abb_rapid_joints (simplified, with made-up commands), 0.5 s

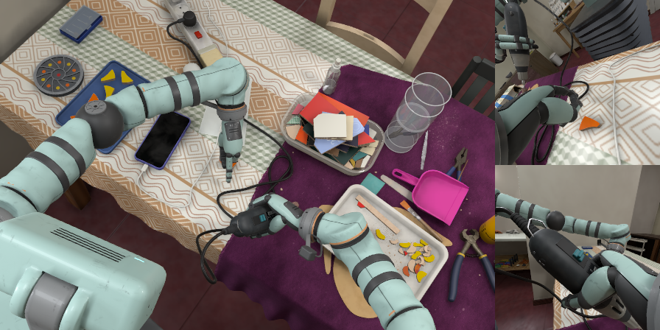R joints 99 59 -100 97 -13 48 114, 454 -25 148, -58 47 -66, 44 87 23, 15, tips 9 14 106, 16 45 102, 4 36 94. L joints 81 32 -60 43 148 -114 -61, 580 131 31, -6 3 -100, 57 82 -1, 0, tips 28 -66 79, 24 -92 102, 4 -33 54. Torso joints 170. Base. Camera 126 -202 1155, 38 23 -90, 63 -77 7
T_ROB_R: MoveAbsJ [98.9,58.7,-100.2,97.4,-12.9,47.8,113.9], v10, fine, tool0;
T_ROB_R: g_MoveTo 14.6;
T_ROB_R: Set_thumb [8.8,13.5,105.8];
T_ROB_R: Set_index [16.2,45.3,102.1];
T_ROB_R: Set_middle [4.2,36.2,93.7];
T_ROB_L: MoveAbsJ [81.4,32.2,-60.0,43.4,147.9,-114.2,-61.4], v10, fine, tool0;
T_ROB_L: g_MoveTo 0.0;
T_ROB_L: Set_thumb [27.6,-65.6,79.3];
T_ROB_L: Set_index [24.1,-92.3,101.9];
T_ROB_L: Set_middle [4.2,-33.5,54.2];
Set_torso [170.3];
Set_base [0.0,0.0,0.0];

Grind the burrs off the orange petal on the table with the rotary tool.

T_ROB_R: MoveAbsJ [99.1,58.7,-100.3,97.4,-13.0,47.8,114.0], v10, fine, tool0;
T_ROB_R: g_MoveTo 0.3;
T_ROB_R: Set_thumb [10.8,30.3,104.9];
T_ROB_R: Set_index [16.8,30.1,94.9];
T_ROB_R: Set_middle [5.1,29.4,87.0];
T_ROB_L: MoveAbsJ [78.4,37.1,-57.5,46.5,144.2,-107.2,-39.0], v60, fine, tool0;
T_ROB_L: Set_thumb [27.1,-66.0,79.3];
T_ROB_L: Set_index [24.1,-92.5,102.1];
T_ROB_L: Set_middle [4.2,-33.5,54.7];
Set_base [0.0,-0.1,0.0];
